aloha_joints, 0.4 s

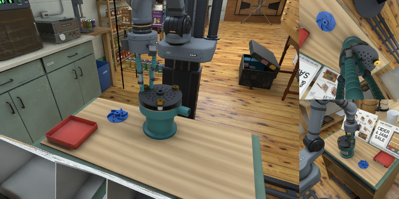R joints -11 19 16 120 -13 52 72, 510 -9 1014, 0 1 -100, -100 7 0, 33. Torso joints 807. Base. Camera 1078 255 1334, -78 -34 -52, -38 92 -2
[-0.192, 0.331, 0.272, 2.094, -0.227, 0.908, 1.256, 0.26, 0.807, 0.000, 0.000, 0.000]

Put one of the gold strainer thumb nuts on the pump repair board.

[-0.172, 0.296, 0.266, 2.103, -0.232, 0.899, 1.123, 0.14, 0.807, 0.000, 0.000, 0.000]
